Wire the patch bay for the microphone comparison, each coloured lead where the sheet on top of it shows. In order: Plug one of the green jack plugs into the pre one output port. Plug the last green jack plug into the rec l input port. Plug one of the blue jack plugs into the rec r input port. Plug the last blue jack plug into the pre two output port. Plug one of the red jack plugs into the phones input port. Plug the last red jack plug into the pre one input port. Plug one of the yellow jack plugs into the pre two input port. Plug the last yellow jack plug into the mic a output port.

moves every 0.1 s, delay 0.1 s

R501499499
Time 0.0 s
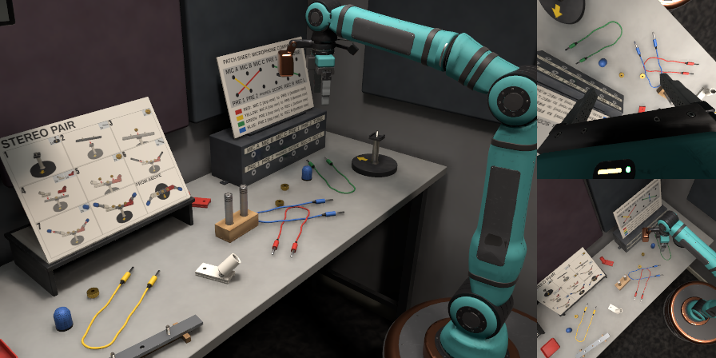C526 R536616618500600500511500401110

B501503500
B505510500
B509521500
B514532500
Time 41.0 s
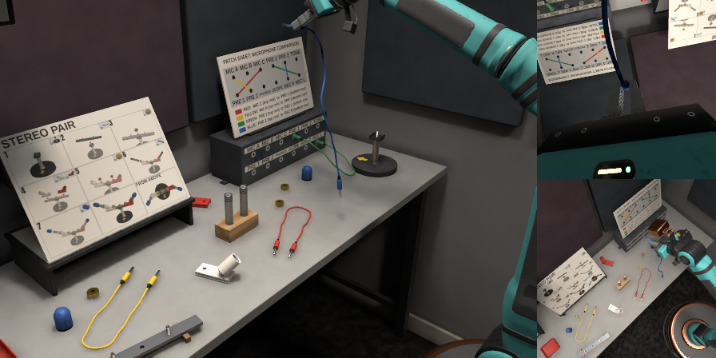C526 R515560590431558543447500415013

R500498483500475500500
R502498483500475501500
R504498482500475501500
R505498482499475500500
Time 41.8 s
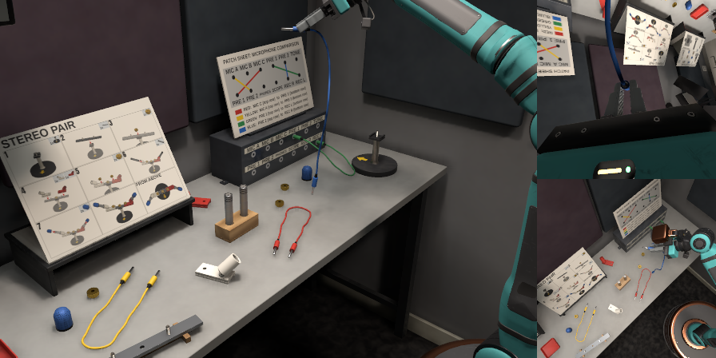C526 R517560579418558499501500400013

R512499483500475500500
R512499484499477499500
R512500487499479499500
R511500489499482499500
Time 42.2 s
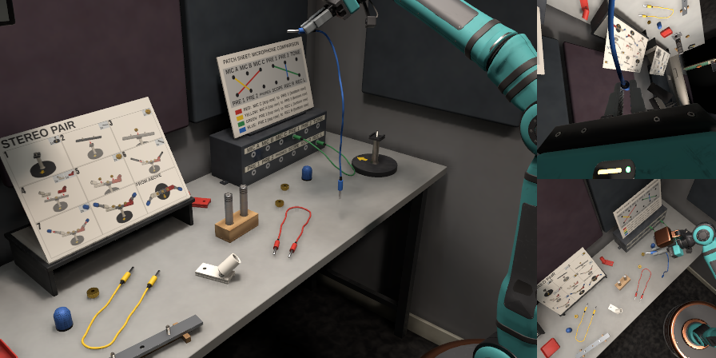C526 R521560574421558478527501404013

R510504490500485499500
R510511491500487499500
R509524492500488499500
R509537493500489499500
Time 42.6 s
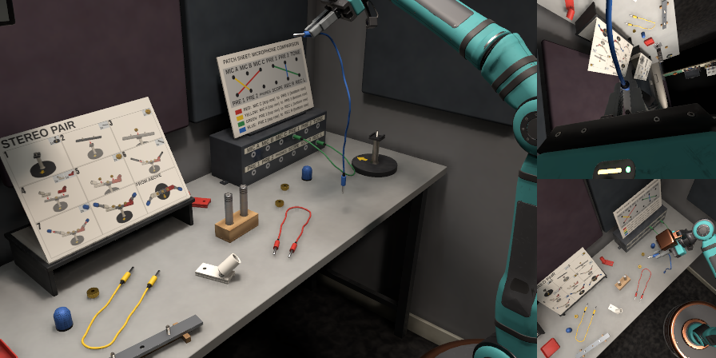C526 R524563572426558466543501410013

R507549494500491499500
R508556496500494500500
R513560499500496499500
R519559501
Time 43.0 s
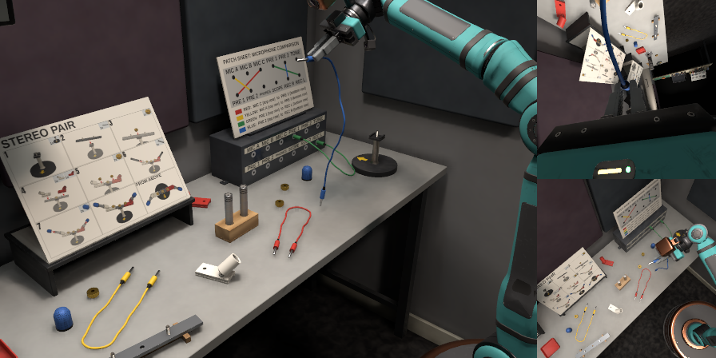C526 R526581571429558459550500414013

R523551503
R523539504
R517522502
R510510501
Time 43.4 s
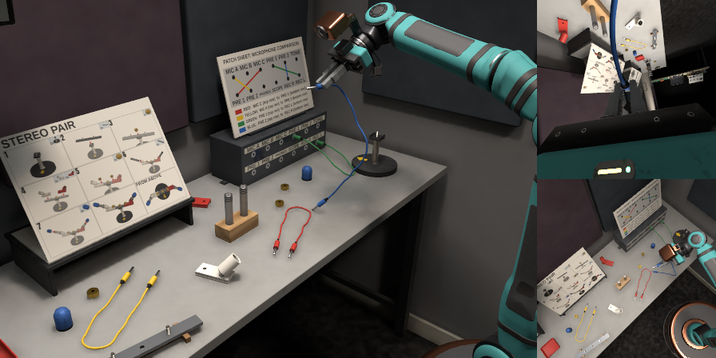C526 R533596572430559459551500414013

hold
hold
hold
hold
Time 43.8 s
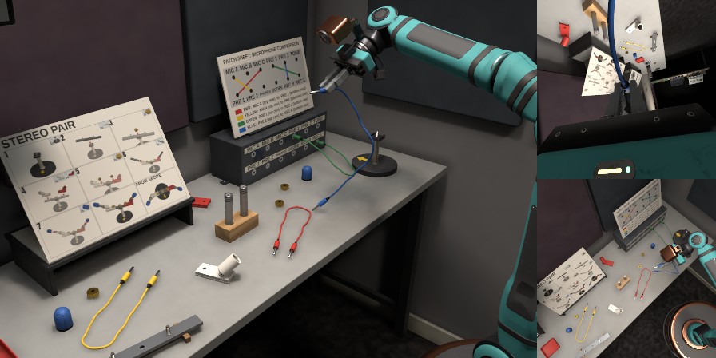C526 R533597572431559459551500414013

hold
hold
R504503500
R509508501
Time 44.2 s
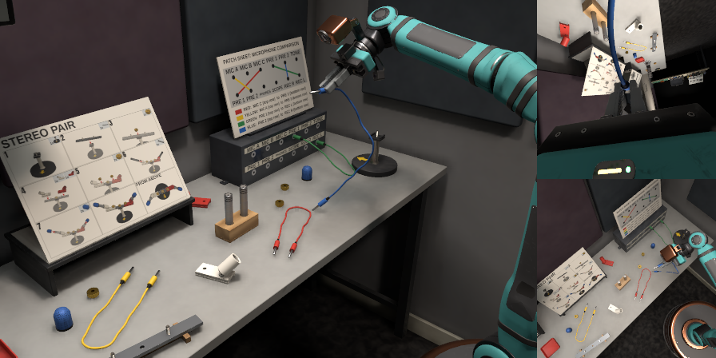C526 R533597572431559459551500414013

R517519502
R525528504
R533539506501500499500
R539547508
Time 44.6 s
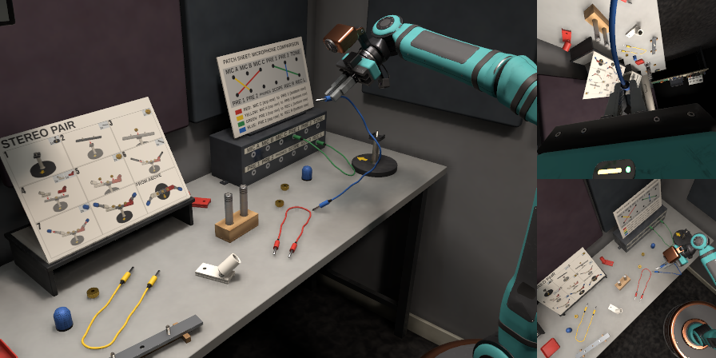C526 R540605574430559459551500414013

R543552508501500498500
R544554509
R544555511501501498500
R541555515501502498500
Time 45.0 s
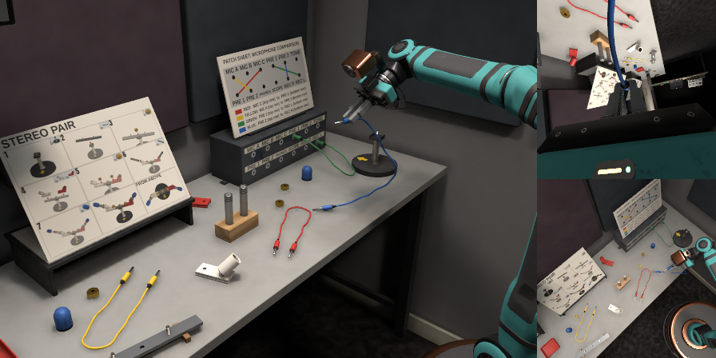C526 R554623577431560460551500414013

R534555524501505498500
R526553535501509498500
R513547547501513498500
R502541556500517498500
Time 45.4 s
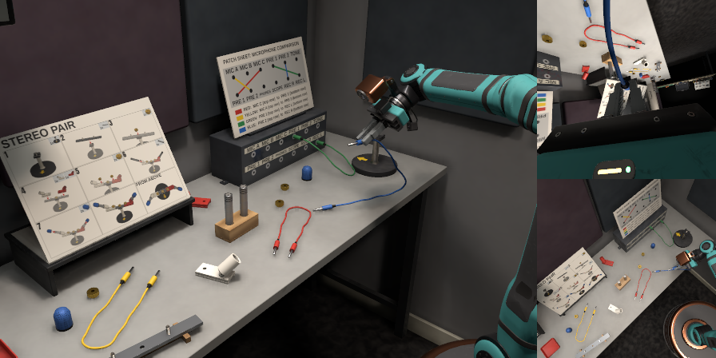C526 R563641588428561466543500410013

R491533562501519499500
R483527566501521499500
R479523567501522499500
R478521568501523499500
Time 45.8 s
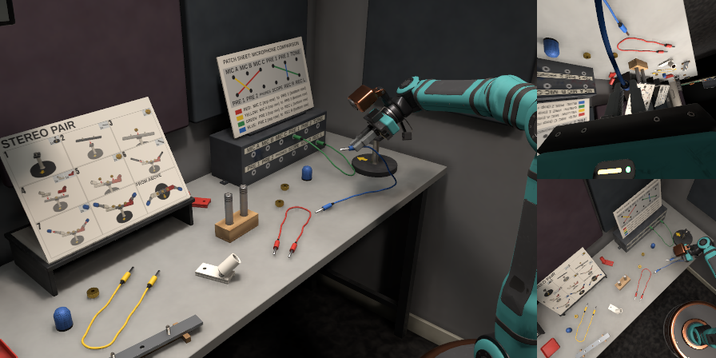C526 R558652609424562482522499403013

R479521568501523500500
R481521568501524500500
R484522567501524500500
R487522566501525499500
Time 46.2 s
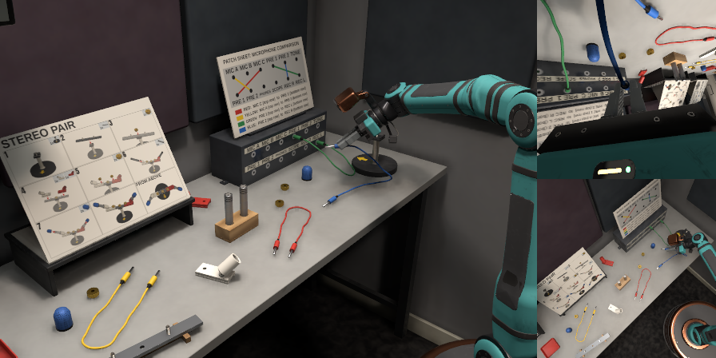C526 R551660632422563502497499400013

R490522563501525499500
R493522561501525500500
R496522558501525500500
R499522556501525500500
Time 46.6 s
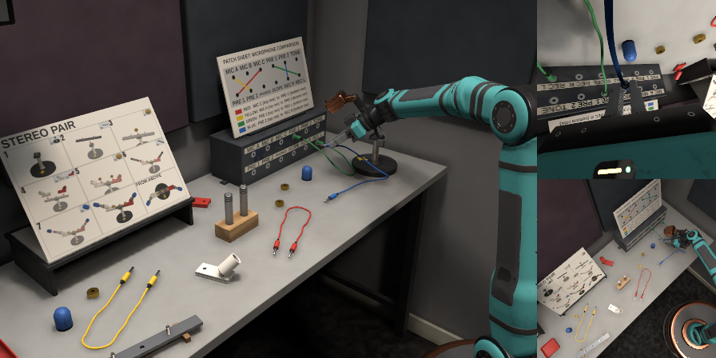C526 R548668652426564523469499405013

R500522554501525499500
R501522553501525499500
R499524551501523499500
R496524548501520500500
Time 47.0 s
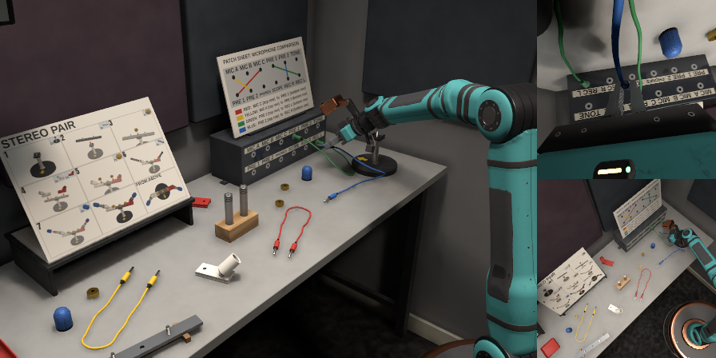C526 R548676670436564542445499417013

R491525540501515500500
R487523531501510500500
R486518520
R489512512
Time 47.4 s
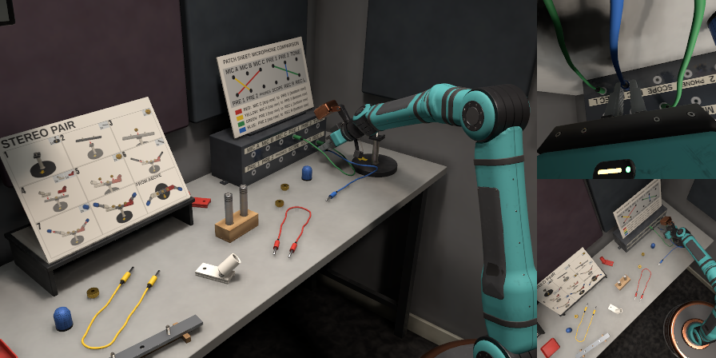C526 R544685682443565551434500425013

R494505506
hold
hold
hold
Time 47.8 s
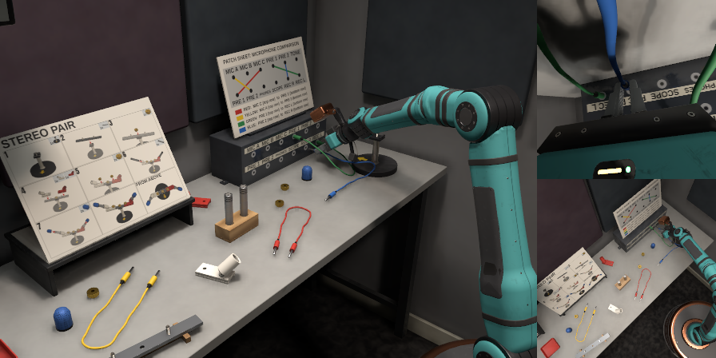C526 R542687683443564551433500425013

hold
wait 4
R500498500501499502500
R499498500503498504500
R498498501504498505500
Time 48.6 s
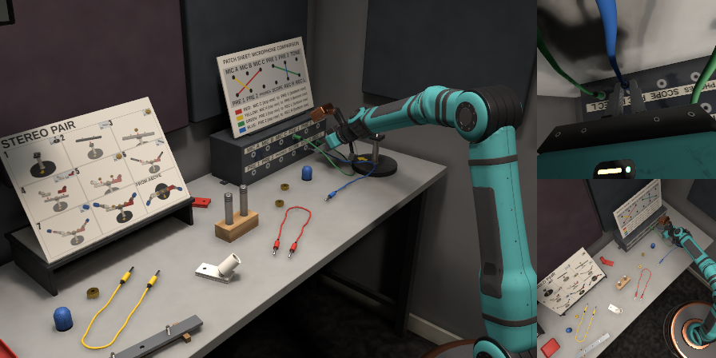C526 R542687683441563551434500425013

R497498502
R496499503502500502500
R495499504
R495499504
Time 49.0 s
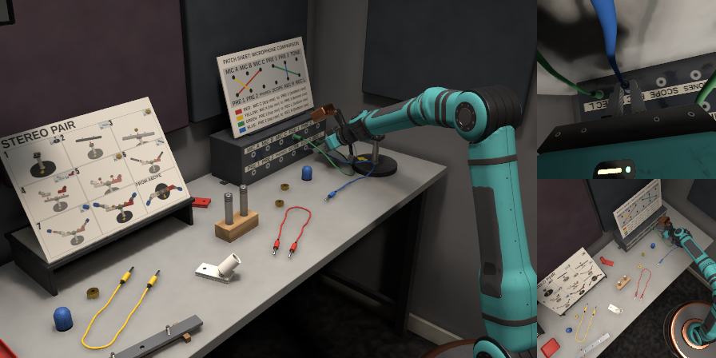C526 R540687685439560552435500424013

R495498504
R495498504
R495498505
R495498505
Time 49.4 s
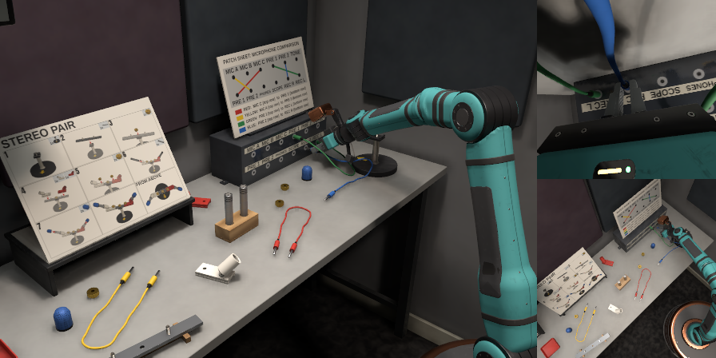C526 R538687686439559553435500424013

R495498504
R495498504
R494498505
R494498505
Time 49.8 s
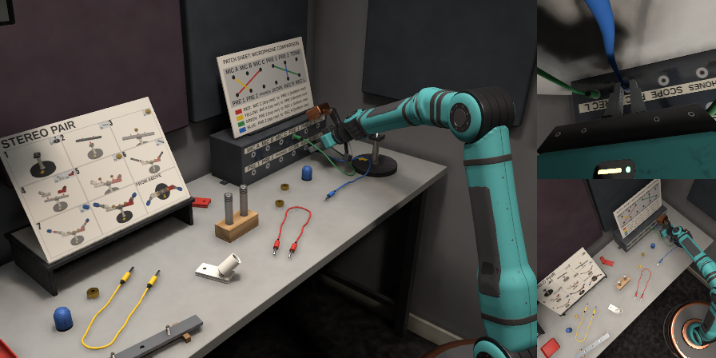C526 R537687688439560552435500424013

R495498505
R494498506
R493499507
R492499508
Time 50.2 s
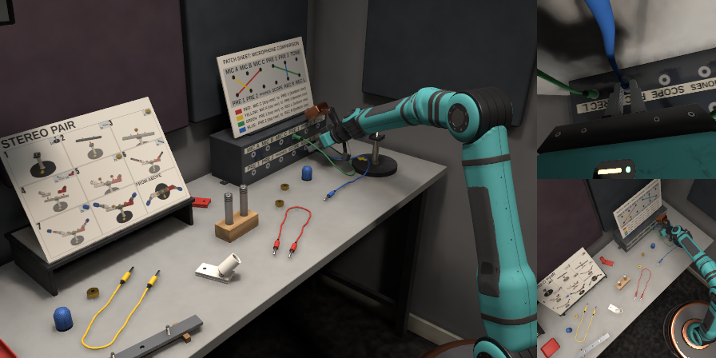C526 R535686689439560552435500424013

R493499507
R493498506
hold
hold
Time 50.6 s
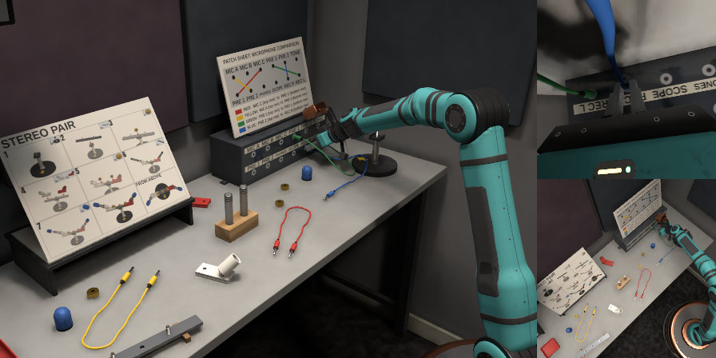C526 R534687690440560552435500424013

R497498503
R499499501
R501499500
R502498499
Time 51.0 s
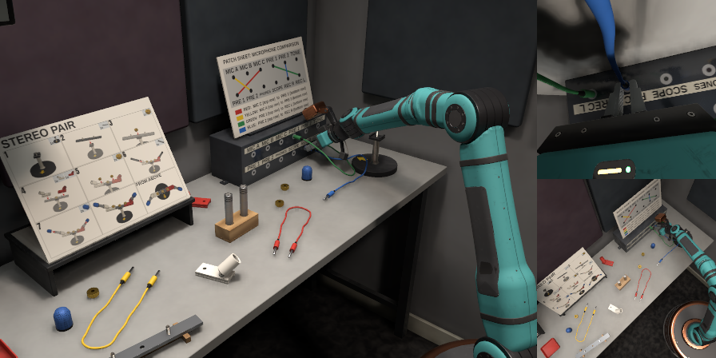C526 R534687690439560552435500424013

hold
hold
R502498498
hold
hold
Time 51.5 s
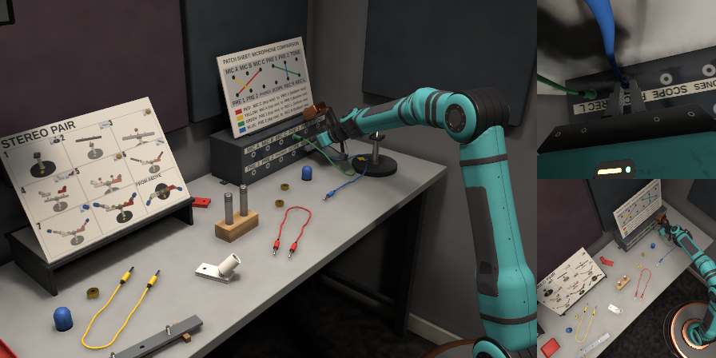C526 R534687690439560553435500424013

R501498499
R500498500500500500519
hold
hold
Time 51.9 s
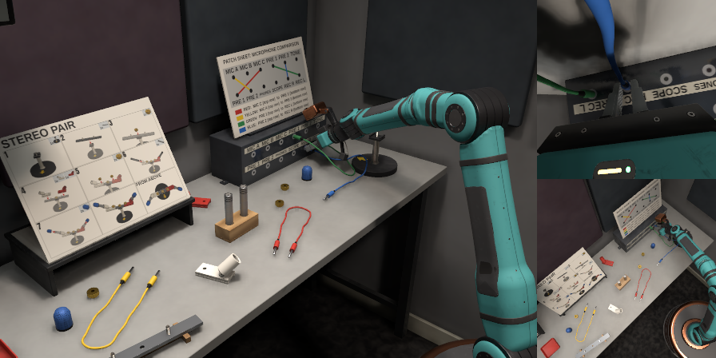C526 R534686690439559553435500424032

hold
R501498499
R504495497
R508490493
R514481486500499501500
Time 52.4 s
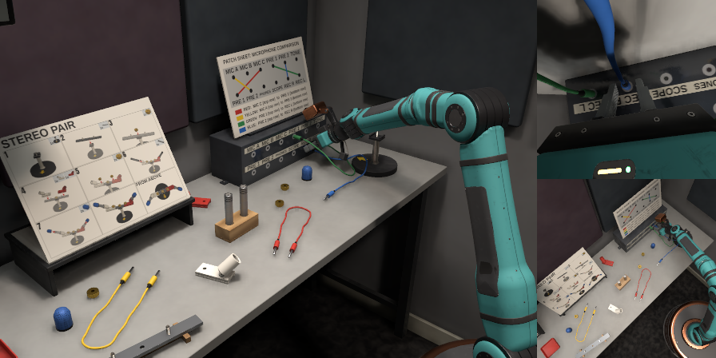C526 R535686689439560553435500424032

R519471479500497501500
R518459472500491501500
R514449467500483501500
R509441461501474501500
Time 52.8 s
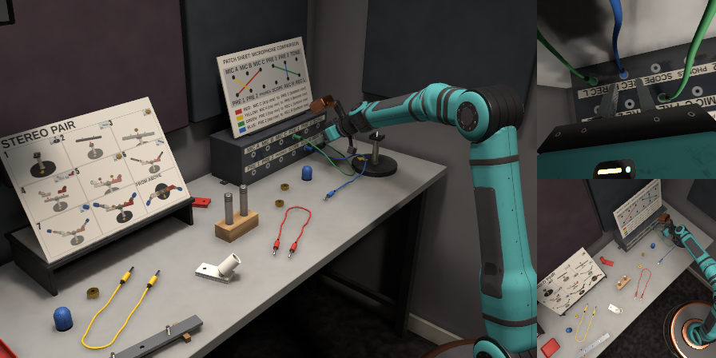C526 R540674681434559547441499419032

R506438457501468501500
R505442452500464501500
R505449451500462501500
R506461449500461502500
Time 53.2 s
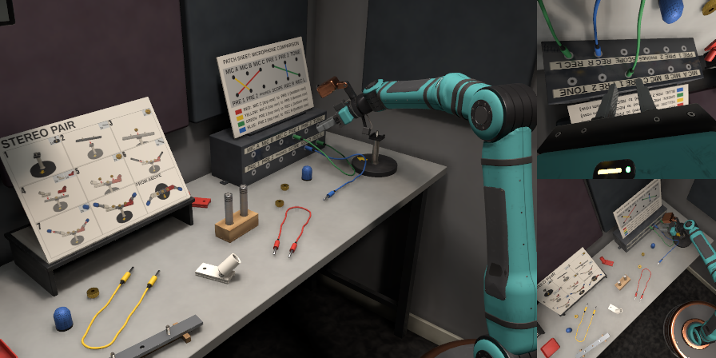C526 R542656667421558521475500403032

R506472450500461502500
R507485449499461501500
R508497449499461500500
R509510449499461500500
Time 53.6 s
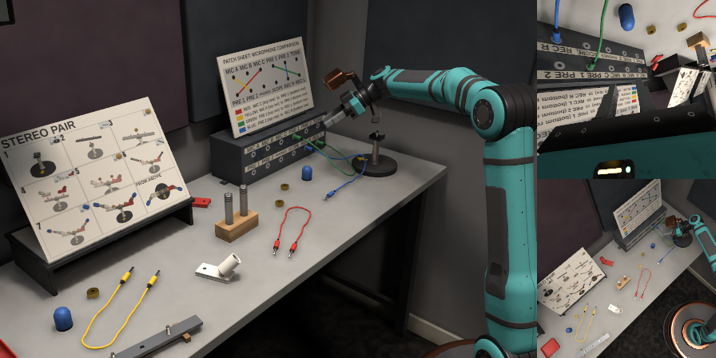C526 R544649650419557486518501402032

R510522450499461500500
R510535450499461500500
R511546452499462499500
R511553455500464499500
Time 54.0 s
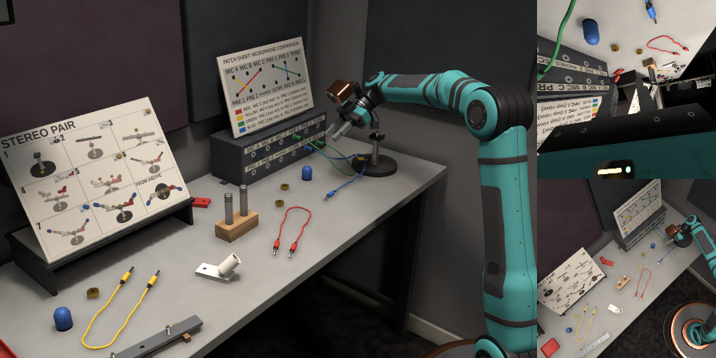C526 R548659634433558453558501418032

R510555460500468499500
R506553466500475499500
R502547472500482499500
R500536480500489499500
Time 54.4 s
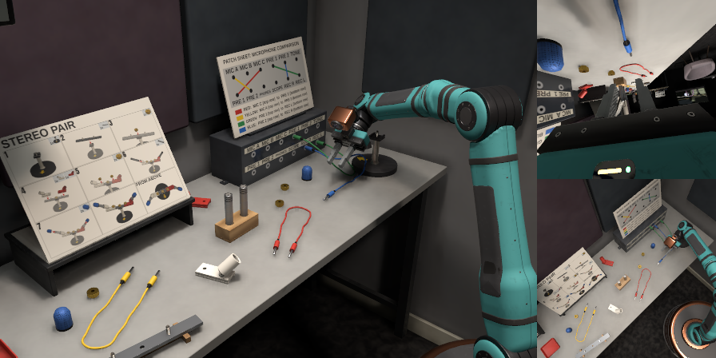C526 R550677623451559436580501439032

R499524487
R499513493
hold
hold
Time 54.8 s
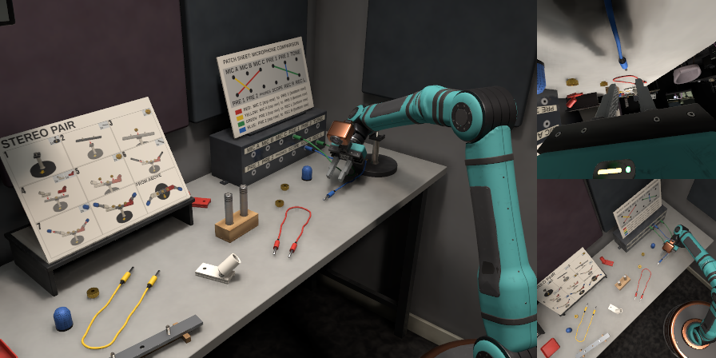C526 R549684619454559433582500443032

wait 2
R500502498
R499506496501500499500
R497513494502501499500
R495518492502501498500
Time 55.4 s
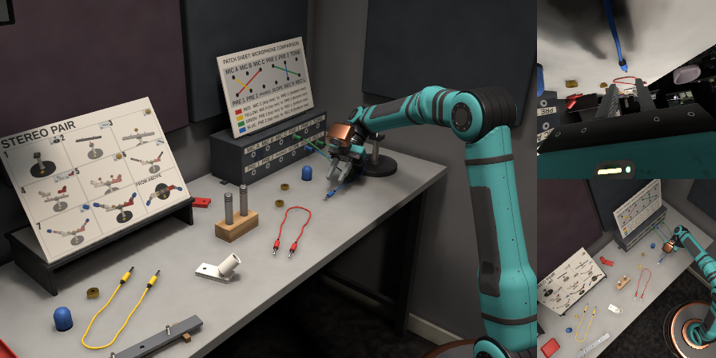C526 R549685619455559434582500443032

R495520491
R496520492
R497516494
R498512495
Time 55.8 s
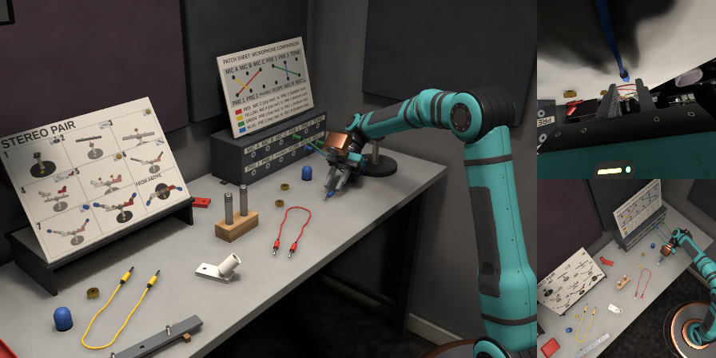C526 R547692616455561435582500443032

hold
R500502498
hold
R501499499501500500468
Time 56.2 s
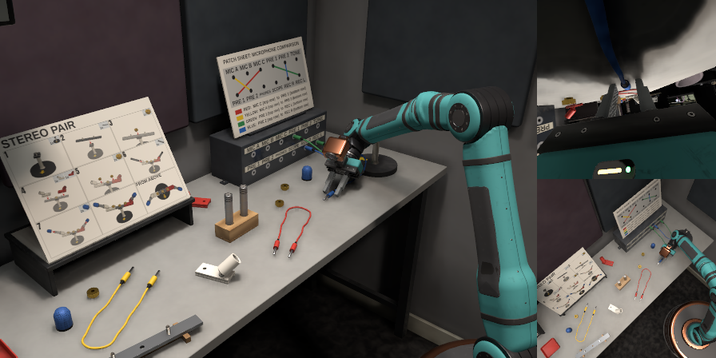C526 R547695615455561435582499443032

hold
hold
hold
hold
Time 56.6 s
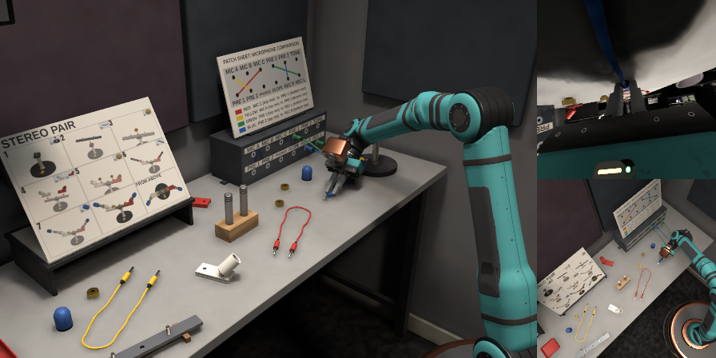C526 R547695615455561435582500443013

hold
R501493500
R501486500500501500500
R501471501
R500458503500503500500
R500446509500508500500
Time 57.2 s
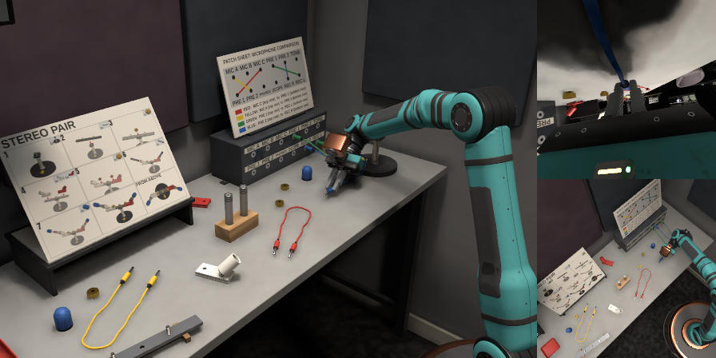C526 R547688616454562436581500442013

R499439516500514501500
R499445525500521501500
R498457533500527501500
R499473539500531501500
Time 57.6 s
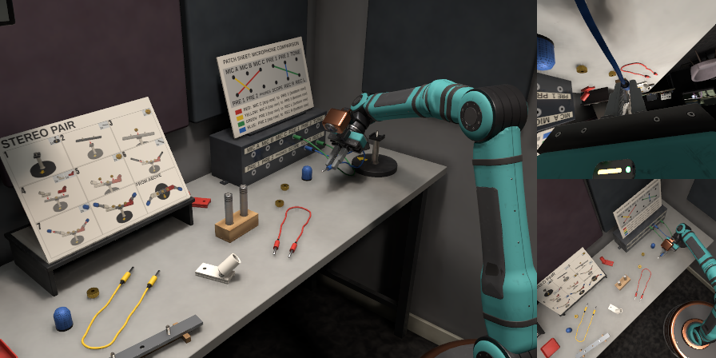C526 R546670623442562446568499426013

R499484542500533501500
R500492543500534501500
R500495544501535500500
R501495544501535500500
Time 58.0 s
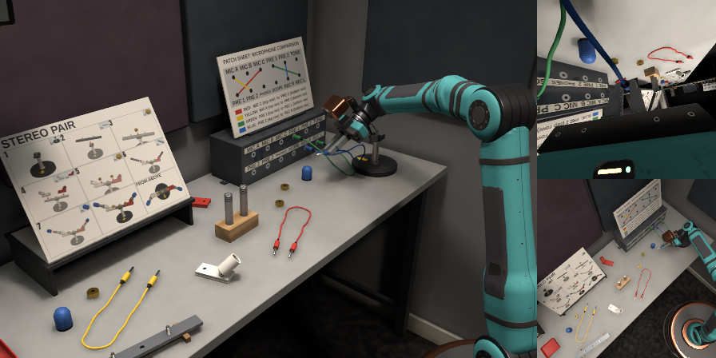C526 R545666637426561471536499407013

R502495545501535500500
R503496545501535500500
R503497545501535500500
R503496544501535500500
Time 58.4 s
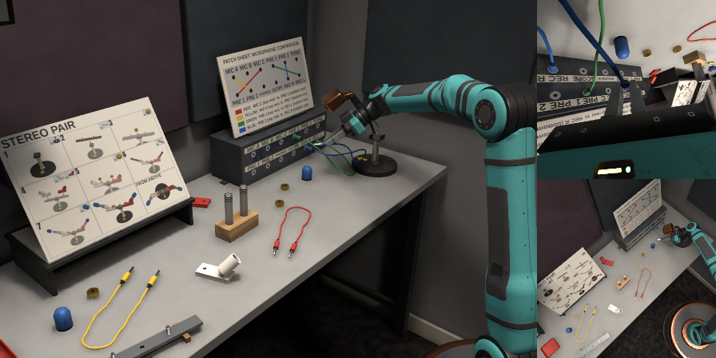C526 R545665652421561501498499400013

R504495544502535500500
R505495544502535500500
R506495544502535500500
R506497542501533500500
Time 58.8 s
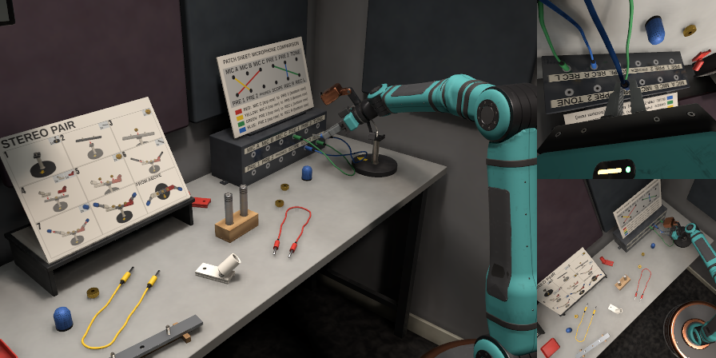C526 R546664667427561531460499408013

R503500538501529500500
R496508534501522500500
R490515530501515500500
R487517522
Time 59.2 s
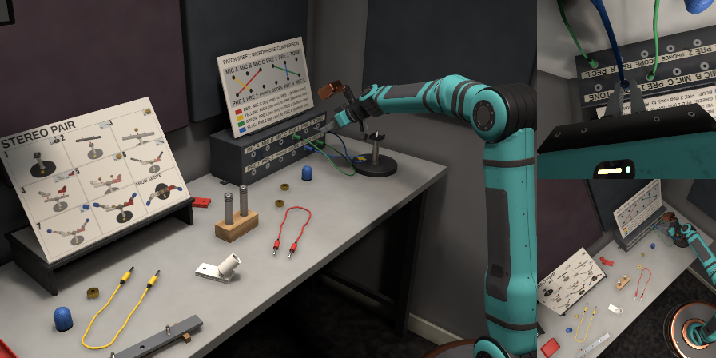C526 R545666679439561550436500423013

R489515514
R494509507
hold
hold
